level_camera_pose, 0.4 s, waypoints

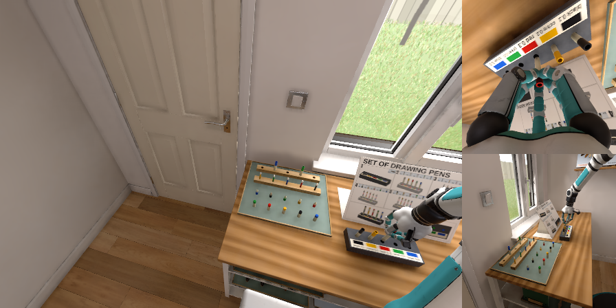R 612 722 346, 4 99 15, 13 -15 98, 8, tips 0 -11 147, 11 -4 146, 7 10 148, -7 10 148, -12 -4 146. Base. Camera 845, 0 68 73, 100 0 0
R653680337504599515513485598008t500500500i500500500m500500500r500500500l500500500 B500500500

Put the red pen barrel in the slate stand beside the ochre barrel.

R653687336504599515513485598000t500507496i492502496m493492495r507492495l507504496
